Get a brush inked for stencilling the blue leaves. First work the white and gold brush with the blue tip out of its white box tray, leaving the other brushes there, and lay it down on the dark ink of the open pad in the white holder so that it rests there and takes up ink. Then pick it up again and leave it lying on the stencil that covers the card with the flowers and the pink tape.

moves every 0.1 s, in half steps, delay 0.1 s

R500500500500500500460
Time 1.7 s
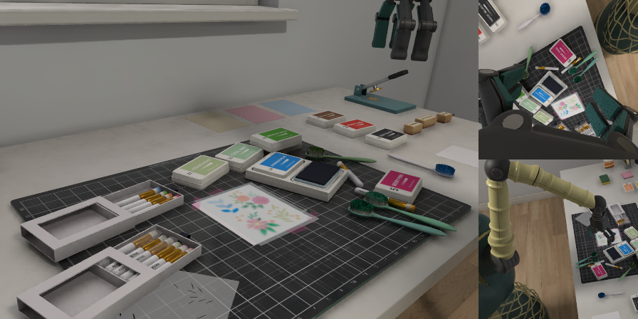C522 R566524430501600500494500400112e627396352

R488502495500498500460e484504493
R469504490500494500460e457508481
R443510482498490500460e426518469
R424518476498486500460e419524478
R412526475498482498460e434524499
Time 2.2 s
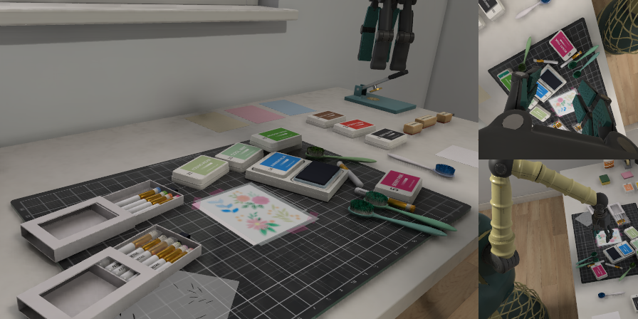C522 R557526427501600499500499400062e618398349

R408528475496478500467e447524518
R408530473496476500500
R408532471496476500500
R406536471494474500500
R408538473494472502500
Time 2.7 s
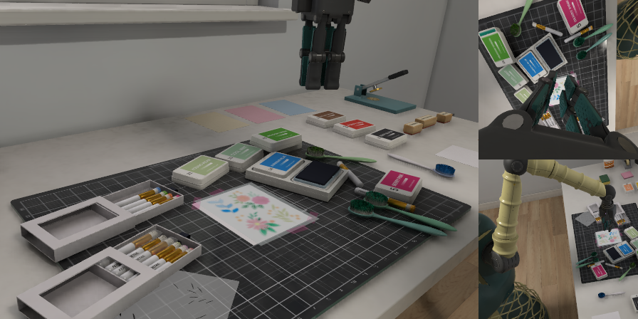C522 R532534420504600496521495402018e601406352

R408538475496472502500e446534530
R410538473496472500500e442538526
R410542471496470500500e442542528
R410544473494470502500e444546530
R412544475494472502500e449548540
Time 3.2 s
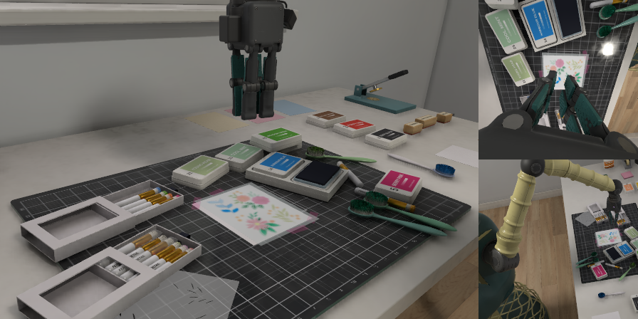C522 R506545413507600493547490412018e585416359

R412546473496474500500e449552540
R414548474496474500500e444556530
R414550474496474502500e440562522
R420550476496478502500e443562516
R425550479496480502500e445564512
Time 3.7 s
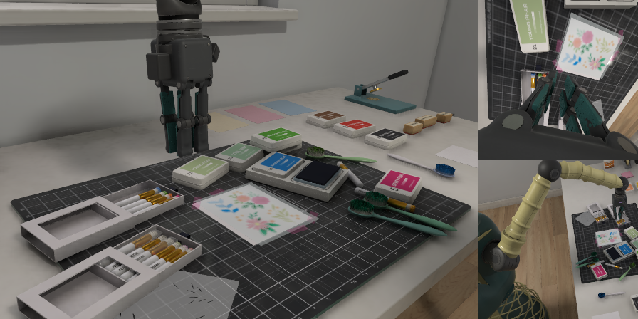C522 R482559406510599490567486427018e569432367

R437548481496484502500
R449544484498488502500
R463536489500490502500
R475530492500492502500
R486520497
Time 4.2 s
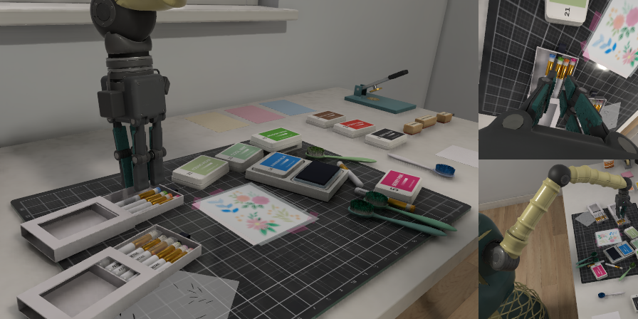C522 R468571402511599489576484437018e556447369

hold
hold
R500496498500500500500
hold
R500500500
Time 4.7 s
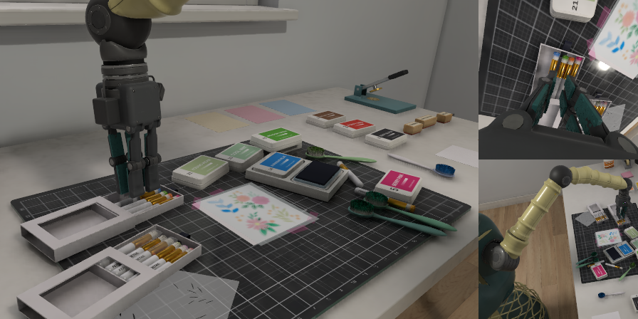C522 R467573401511599489577484438018e554449370

R504504500
R506512502498500500500
R506516502
R504514502
R500508500
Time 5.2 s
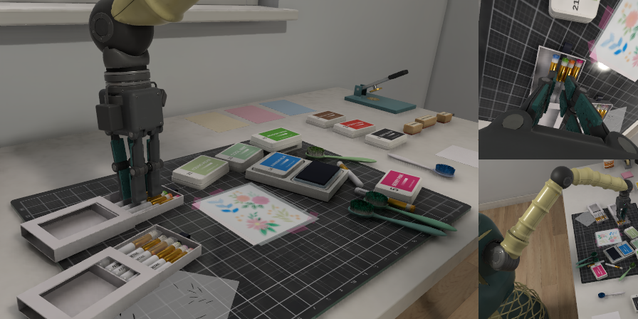C522 R468576402511599488576484438018e554451371

hold
R496502502
R494502506
R491502507
R489502507
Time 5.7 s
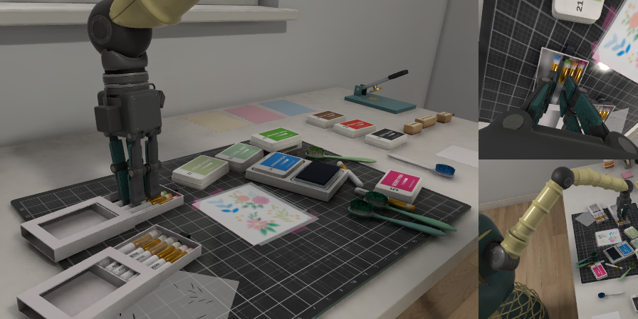C522 R467576403511599488577484438018e553452371

R491498507
R492492505500498500497
R489492507
R489498507
R492502505
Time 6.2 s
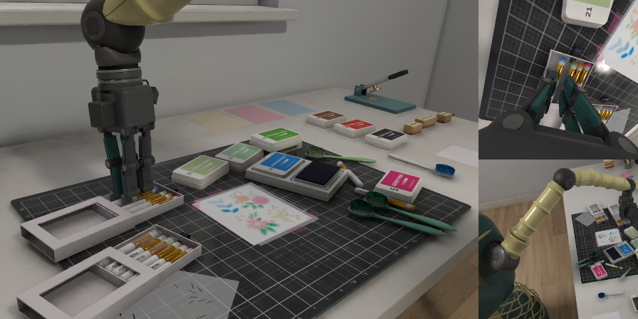C522 R464575405512599488577484438014e552455373

hold
R500498500
hold
hold
R502506500500502500500
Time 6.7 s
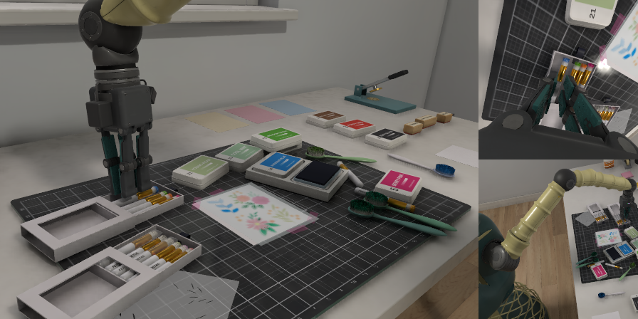C522 R463575406512599488577484438015e552455373

R502512498500502502500
R502514498500502502500
R502512498
R500508498
hold
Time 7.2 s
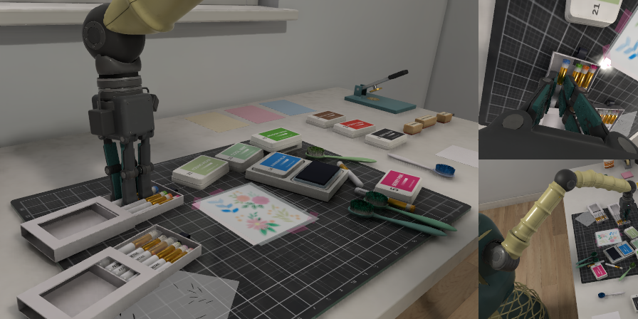C522 R464578406511599488576484437014e551456374

hold
R502500500500500500486
hold
hold
hold
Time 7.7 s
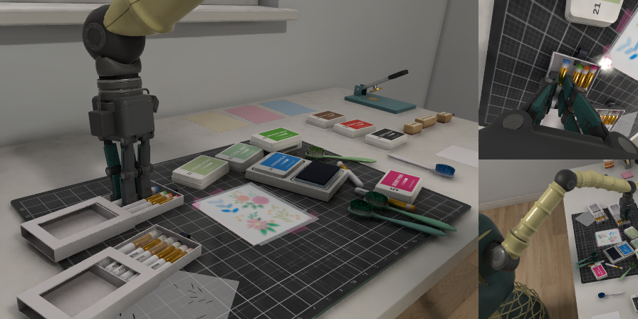C522 R464579406511599488576484437011e551456374

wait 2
R500496498506500494500
R500492498511500491500
R498492498513500489500
R502492500515500489500
R504494502511500493500
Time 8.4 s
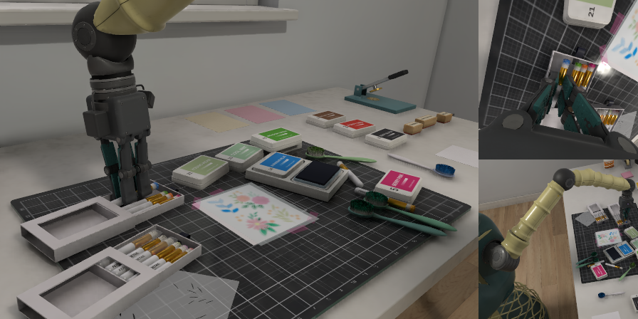C522 R463577405516599494575484436011e549457369

R504496502504500496500
R507498509502500498500
R511498513502500498500
R513498513502500498500
R511498513502500498500
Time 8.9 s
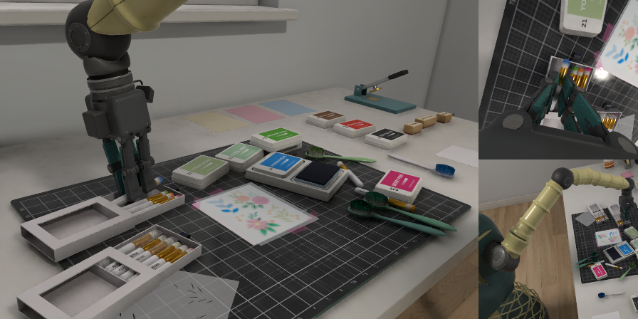C522 R466577408520598499575484435011e548457366

R507498509
hold
hold
hold
hold
R508480503e507486492
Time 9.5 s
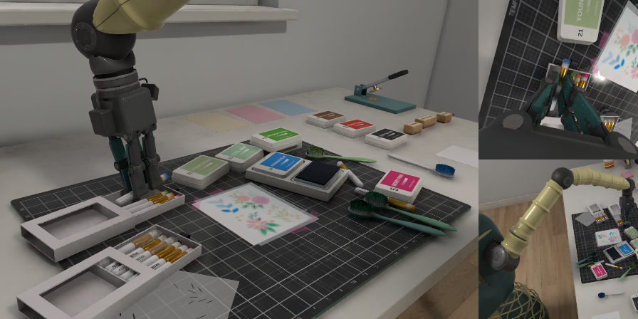C522 R467576409521598500574484435011e549457366

R522460508
R547448513500498504500
R571450521500494506500
R588458525497494508500
R596468525497494508500
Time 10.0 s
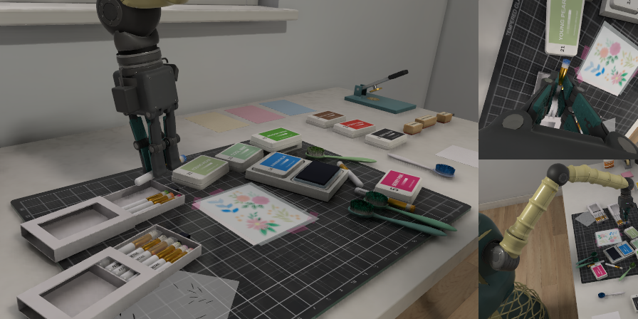C522 R476567413518598500576486437011e557445367

R598478527497492510500e576430526
R600484527497492510500
R602488526497492510500
R602494526497492510500
R602498528497492510500
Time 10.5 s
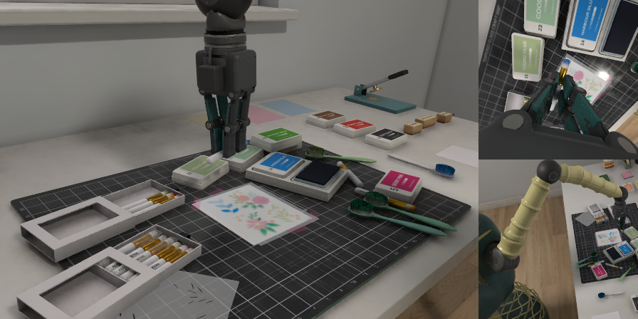C522 R506562420507600498582493444011e584423378

R600502525497492508500e579464540
R595508523497492508500e571472537
R589512523498494506500
R577516520500496504500
R561522514500496504500
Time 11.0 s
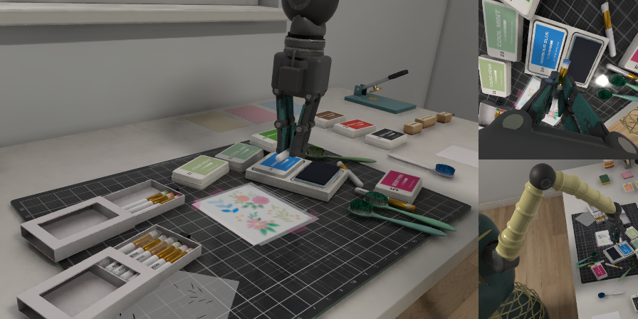C522 R530563426499600496586499449011e601416387

R541524509
R524524506
R510516503
hold
hold
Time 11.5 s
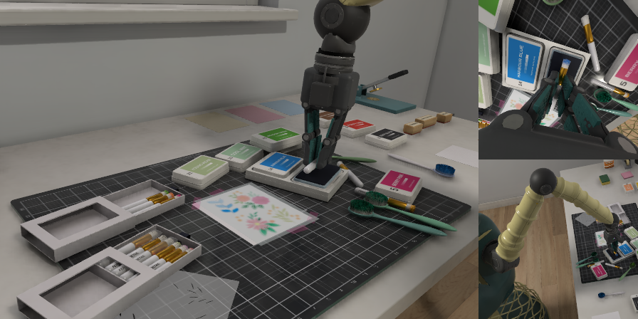C522 R540569429497600496587500451011e606416393

hold
hold
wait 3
R498498498
hold
hold
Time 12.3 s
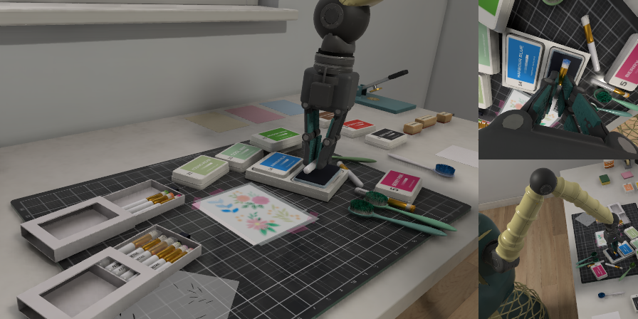C522 R540569429497600496587500450011e606416393

hold
R500508498498500500500
R500516498
R500516500
R500510500
R500504498
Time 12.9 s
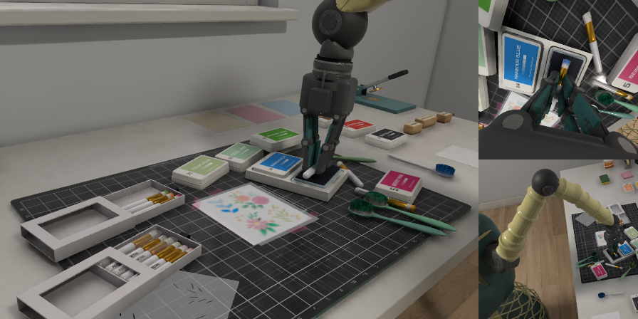C522 R540572429498600495587499450011e605418394

R500504498502500498500
R500504498504500496500
R500504498504500496500
R500502498
R500500498500500500500
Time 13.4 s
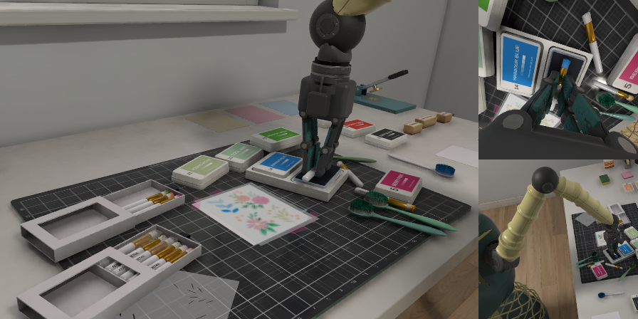C522 R540573429500600498587499450011e601418391

hold
hold
R500500500500500500514
R500500500500500500505
hold
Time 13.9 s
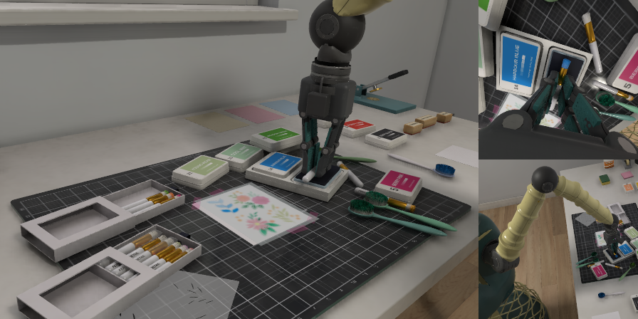C522 R540573429500600498587499450019e601418391

hold
R500496498
R500490500
R500480500500500500508
R500474498
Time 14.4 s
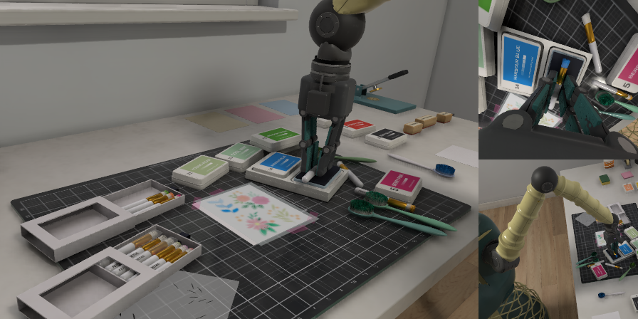C522 R540571429500600498587499450017e602417390

R500478498
R500488500
hold
hold
hold
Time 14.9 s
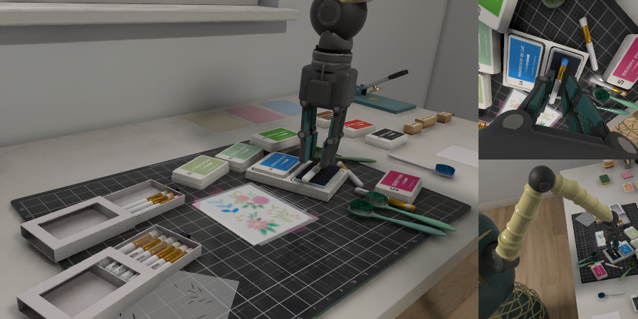C522 R540568429500600498587499450024e604416389

hold
hold
hold
hold
R502500498
hold
hold
R500498500
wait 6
R498510498502500500500
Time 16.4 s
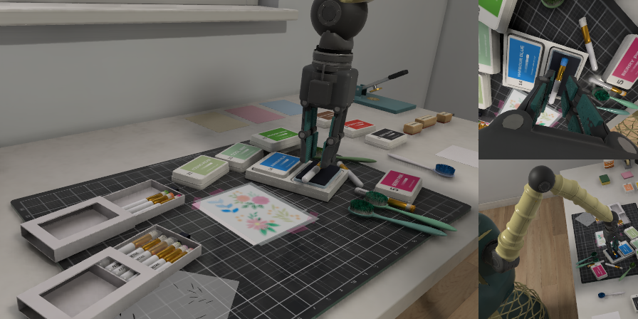C522 R540568429500600498587499450024e604416389

R498522498502502500500
R498524498
R498518498
R500508498
R500502498502500500500
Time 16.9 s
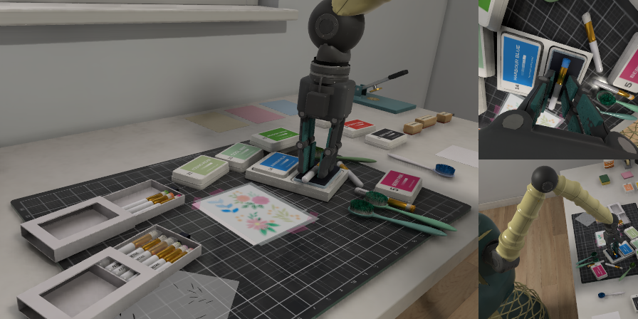C522 R540573429500600499586499450024e601418390

hold
R500498498500500500491
hold
hold
hold
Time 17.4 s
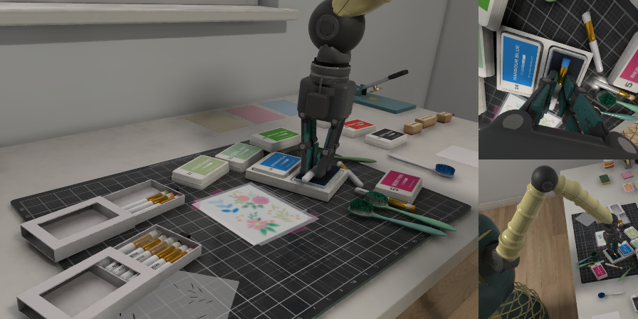C522 R540573428500600499586500450015e600418390

R500500500500500500485
hold
hold
hold
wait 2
R491482489e497492482
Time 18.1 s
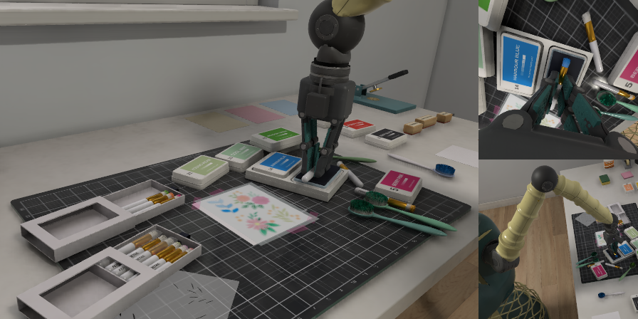C522 R540573428500600499586499450011e600418390

R476466476500498500500
R453466456502492500500
R436476441500488500500
R425494432500486500500
R425510430500484500500
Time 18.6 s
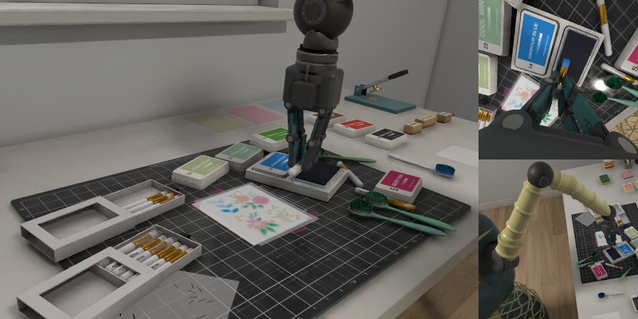C522 R528566418500600500589500455011e595416380

R432524437500486500500
R446536448500488502500
R460542465
R478540478
R489532489
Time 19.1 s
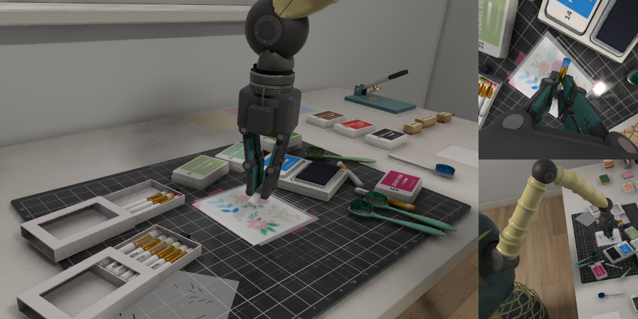C522 R513575404500600500593500464011e582423376

R496522496
R500510498
hold
hold
R500500500500500500515
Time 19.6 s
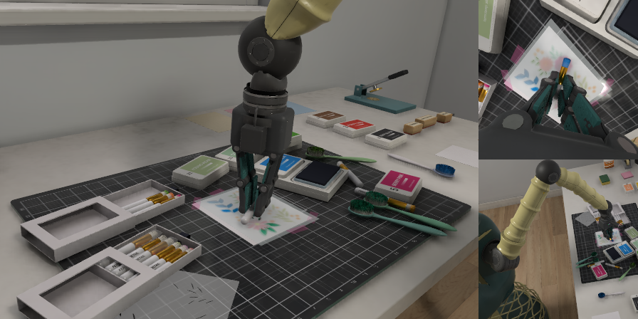C522 R512579403500600500593500464011e580425376

R500500500500500500506
hold
hold
R500496498
R500486500e503494488
R500470500500500500511e513486487
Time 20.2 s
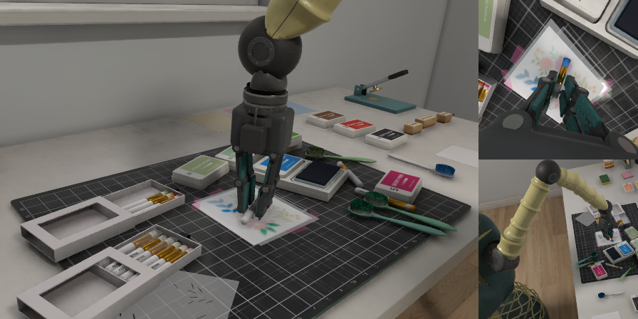C522 R512579403500600500593500464017e580425376

R500444498
R502424498500500500540
R502414500500500500532
R500420500
R500442500
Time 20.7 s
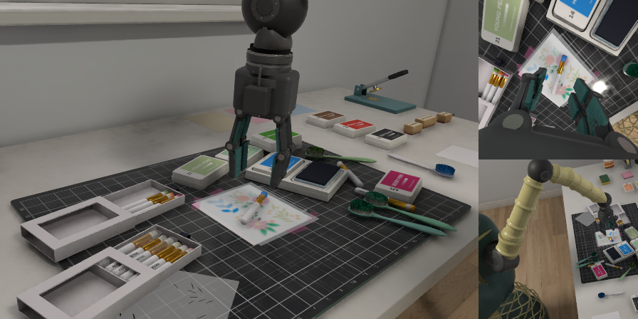C522 R512560403499600500593501464060e592415372

R500468500
R500486500
hold
hold
R500500498
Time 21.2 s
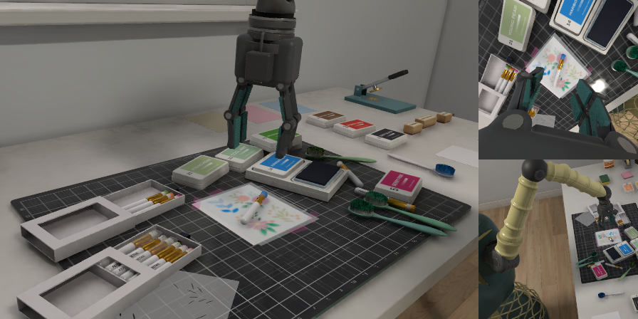C522 R512554404500600500593500464060e594413371

hold
hold
hold
hold
hold
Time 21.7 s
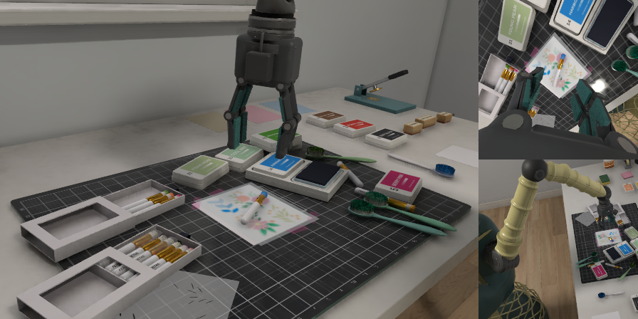C522 R512554403500600500593500464060e594413371

hold
hold
hold
hold
hold
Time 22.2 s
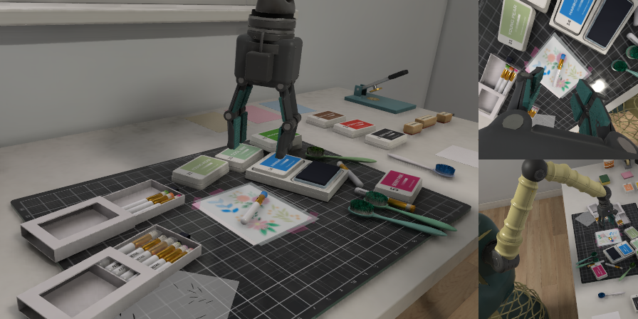C522 R512554403500600500593500464060e594413371

done
